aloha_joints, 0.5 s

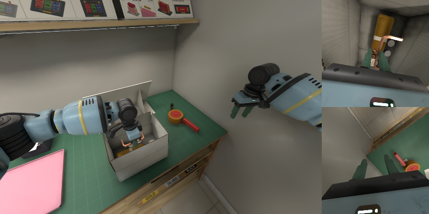R joints 85 53 -58 83 76 -104 21, 530 -399 246, 3 0 -100, -8 100 -1, 50. L joints 96 26 -95 91 83 -81 1, 485 104 132, -1 -1 -100, 90 43 -1, 20. Torso joints 491. Base. Camera 134 -4 627, 78 -5 -62, -6 -100 0
[1.677, 0.454, -1.660, 1.590, 1.456, -1.416, 0.020, 0.18, 1.490, 0.922, -1.009, 1.457, 1.319, -1.812, 0.367, 0.45, 0.491, 0.000, 0.000, 0.000]

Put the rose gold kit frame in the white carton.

[1.573, 0.427, -1.701, 1.515, 1.367, -1.322, -0.003, 0.00, 1.490, 0.921, -1.009, 1.455, 1.319, -1.812, 0.366, 0.45, 0.491, 0.000, 0.000, 0.000]
